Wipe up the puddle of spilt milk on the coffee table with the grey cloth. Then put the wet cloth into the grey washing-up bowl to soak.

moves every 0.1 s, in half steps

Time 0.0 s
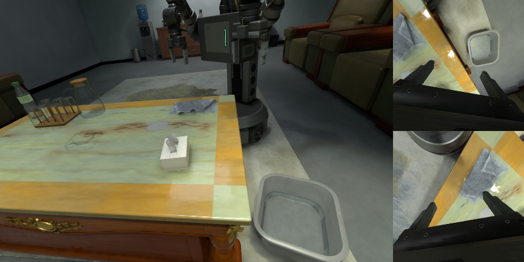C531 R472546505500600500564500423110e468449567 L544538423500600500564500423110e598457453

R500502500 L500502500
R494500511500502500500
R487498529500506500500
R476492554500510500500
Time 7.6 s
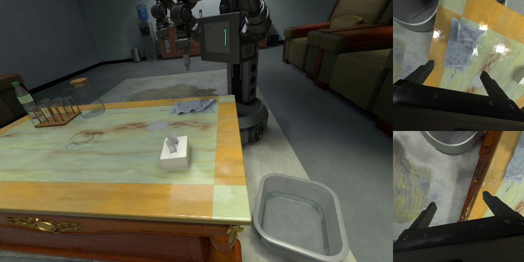C531 R447537561500600500533500406110e436448622 L484547479499600502501502400110e542464457

L501498494494500499500
hold
hold
hold
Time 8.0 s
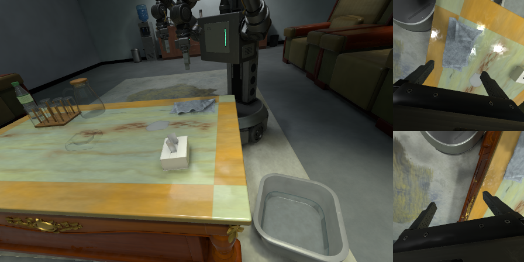C531 R447537561500600500533500406110e436448622 L484546479500600500501500400110e542463458

hold
hold
hold
hold
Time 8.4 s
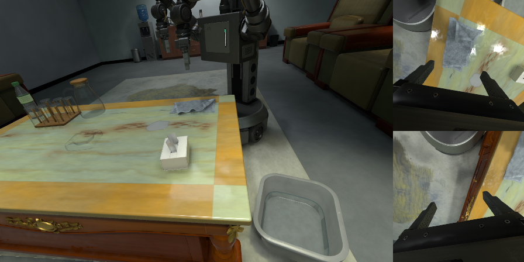C531 R447537561500600500533500406110e436448622 L484546479500600500501500400110e542463458

R500506500 L500506502
R500514500e502510502 L500516502e499506504
R500528500e503524504 L500530500e501520506
R500542500e503538504 L500542500e501534504
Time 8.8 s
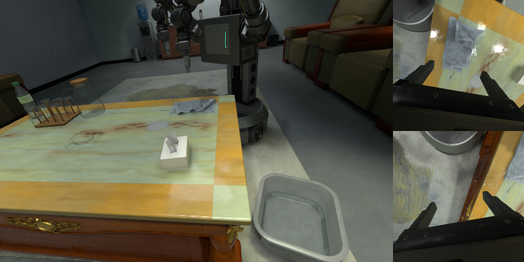C531 R447541561500600500533500406110e436451622 L484551479500600500501500400110e541465458

R500552500e500542500 L502550500e500542500
R500552500e500542500 L502552500e498544500
R500550500e502540500 L500550498e498542500
R500542500e505538503 L500542500e501536504
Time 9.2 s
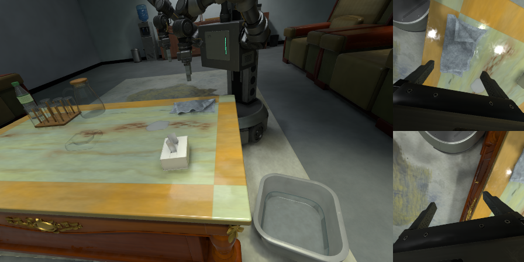C531 R447551561500600500533500406110e435460621 L484561479500600500501500400110e541475458

R500544500e503540504 L500544500e501538504
R500542500e505538503 L500542500e501536504
R500542500e505538503 L500542500e501536504
R502544500e503538504 L500544500e501538504
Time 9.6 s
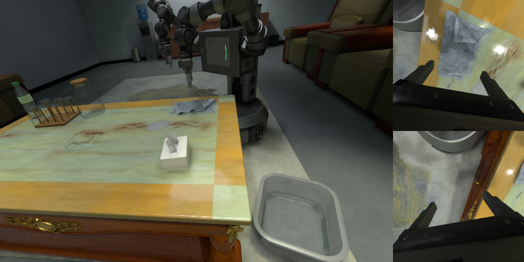C531 R447560561500600500533500406110e435469621 L484569479500600500501500400110e541484458

R502542500e505538503 L500542500e501538504
R500544500e503540504 L502544500e500540502
R500544500e503538504 L502544500e500538502
R500542502e505538503 L500542500e501536504
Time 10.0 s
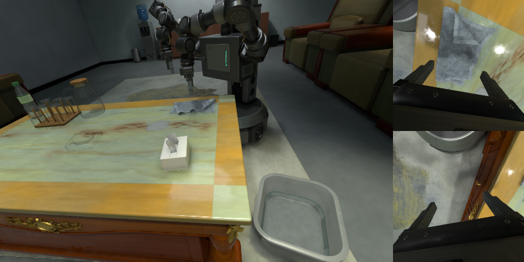C531 R447569561500600500533500406110e435478621 L484579479500600500501500400110e541493458

R500534500e509534506 L500532500e503530507
R500520500e510522508 L500518500e503518507
hold
hold
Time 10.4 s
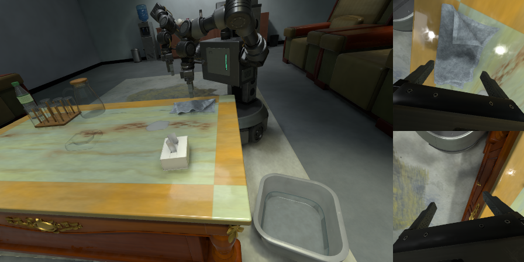C531 R447571561500600500533500406110e436483622 L484581479500600500501500400110e542498458

R500502500
hold
hold
L500522500499500506489
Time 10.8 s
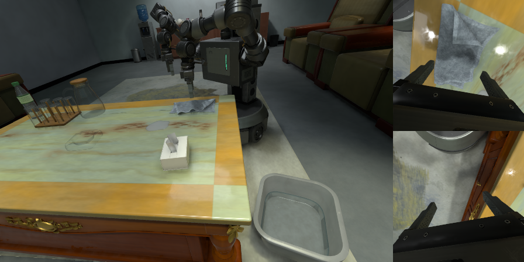C531 R447571561500600500533500406110e436483622 L484582479499600500501500400110e542497458

L498542500498500513474
L498558498500500518500
L498560498500498520465
L500556498500498520500
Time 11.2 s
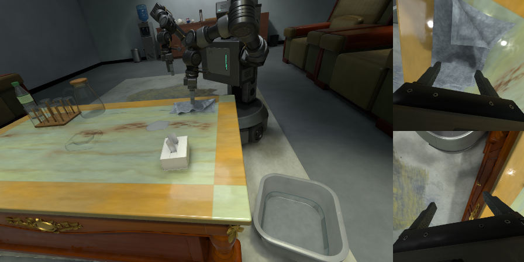C531 R447572561500600500533500406110e436483622 L483593479486599500501500400074e544505451

L500548498501500516500
L500538498
L500530498
L500526500
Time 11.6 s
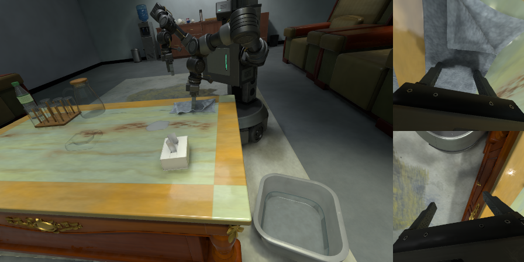C531 R447572561500600500533500406110e436483622 L483600478481598500501500400074e545511447

L500524502e494502501
L500518502500500500500
hold
hold
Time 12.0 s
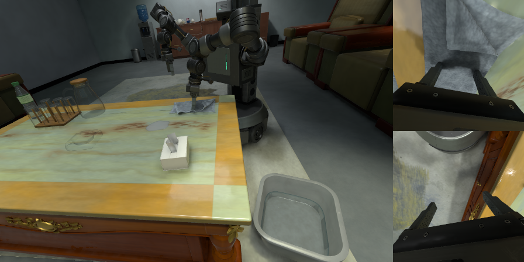C531 R447572561500600500533500406110e436483622 L483600478480598500501500400074e545511447

hold
L500514500500500500490
L498510500500500500490
L498510500500500500490
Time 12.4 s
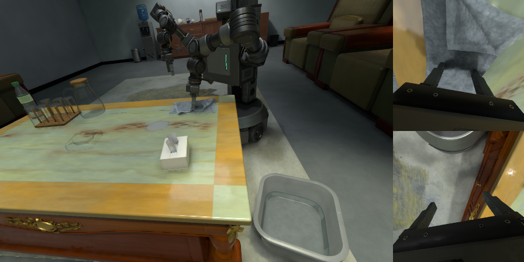C531 R447572561500600500533500406110e436483622 L483600478480598500501500400062e545511447

L498510498500500498490
L498510498500500498490
L498510498500500500490
L498510498500500500490
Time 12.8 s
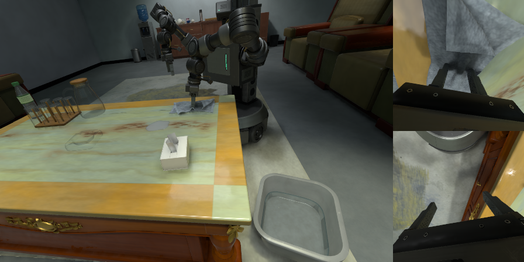C531 R447571561500600500533500406110e436483622 L482600478480598500501500400043e544511448

L498510498500500500490
L496510501500500500490
L498510500500500500490
L498510500500500498490
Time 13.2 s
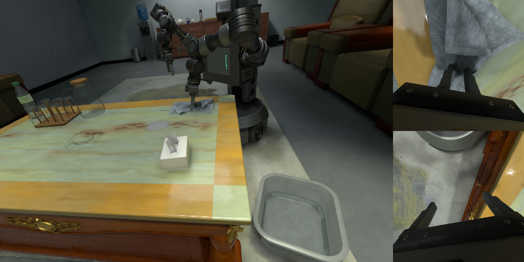C531 R447572561500600500533500406110e436483622 L482600478480598500501500400024e544511448

L500508498500500498490
L500502498500500500490
L502494498500500500492
L502484500500500500493
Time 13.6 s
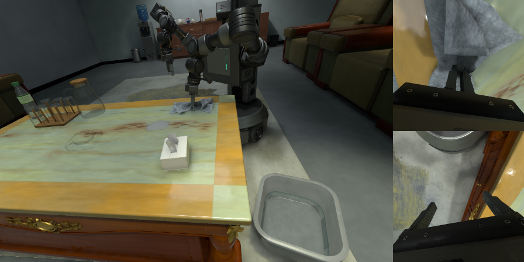C531 R447572561500600500533500406110e436483622 L482599478481598500501500400009e544510448

L500478502500500500495
L498484500
hold
L500502500
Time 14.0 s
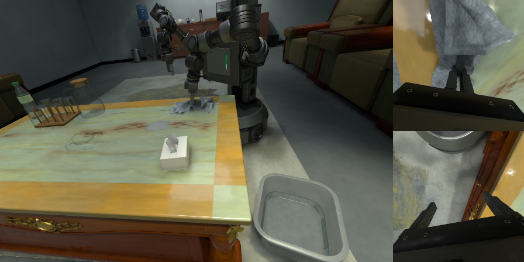C531 R447572561500600500533500406110e436483622 L482596478481598500501500400008e545509448

hold
hold
L491502477498496500500
L481504453496494501500
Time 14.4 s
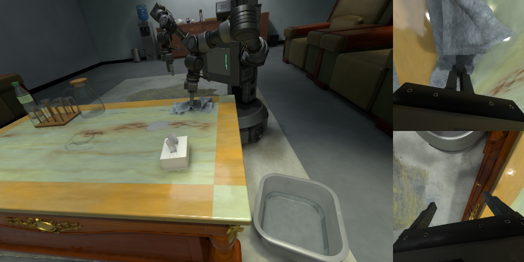C531 R447572561500600500533500406110e436483622 L481596475481598499503499400008e545509448

L470504428496490499500
L462504412496488499500e494504501
L459504404494488499500e491504504
L458504402492488502500e485506505
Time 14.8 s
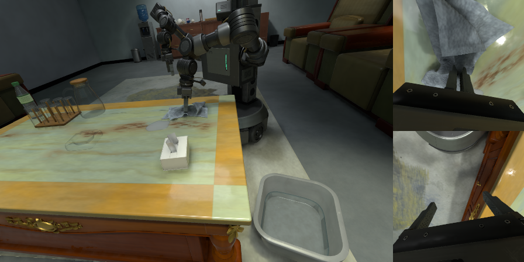C531 R447572561500600500533500406110e436483622 L473597457482598495510497401008e544511448

L460506402492486502500e477508507
L460506402494486499500
L462508412494490499500
L466512421496492501500
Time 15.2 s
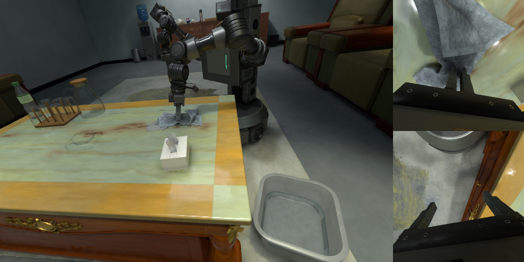C531 R447572561500600500533500406110e436483622 L465598438483598490518493402008e538514449

L468518431
L466520439e465536507
L451516459494500503500
L438510475493500507500
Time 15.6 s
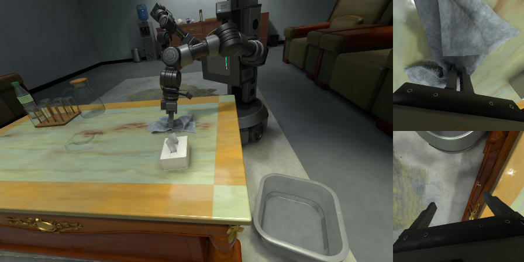C531 R447571561500600500533500406110e436483622 L456600427481598488519492402008e530521451

L428510488492500510500
L425510492492500512500
L426508494494500509500
L421508493494498509500
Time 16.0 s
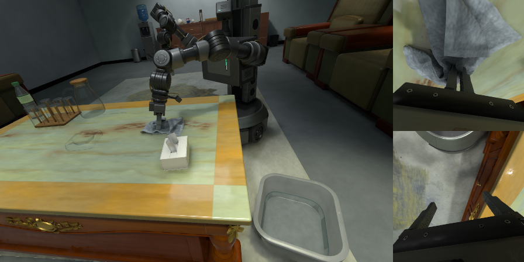C531 R447572561500600500533500406110e436483622 L442600425475596485519490402008e519527458

L422510495492498512500
L425510500492500512500
L437510520495500505500
L450512546500500498500
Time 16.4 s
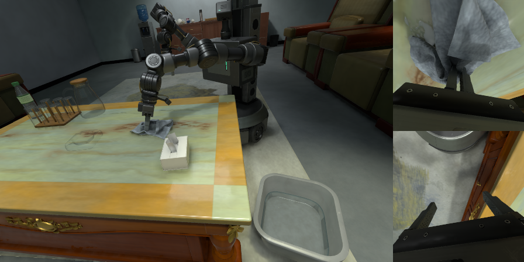C531 R447572561500600500533500406110e436483622 L428600427470594481520487403008e506534469

L462512565503500495500
L473512569505500493500
L485512570504500491500
L503514567504500491500
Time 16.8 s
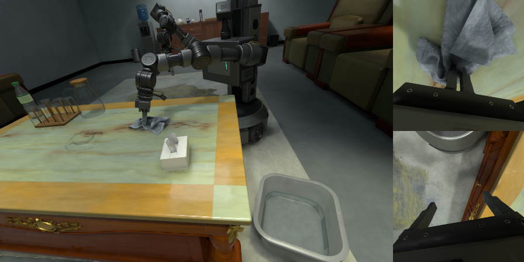C531 R447572561500600500533500406110e436483622 L423600440474595483520488403008e499537481

L534516548505498493500
L560514527505500493500
L576512514505500493500
L580512511505500493500e572462423
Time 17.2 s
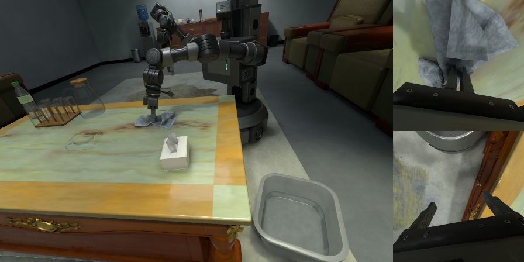C531 R447572561500600500533500406110e436483622 L434600445477596486520490402008e509529468

L578512511503500493500e567466438
L577512509503500493500
L579510509503500493500
L578510505505500493500
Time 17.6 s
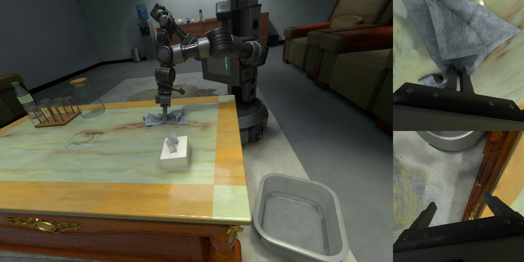C531 R447572561500600500533500406110e436483622 L450600447480597487519491402008e522524456

L572510492503500493500
L557510479
L516510468500500498500
L475510466498500500500
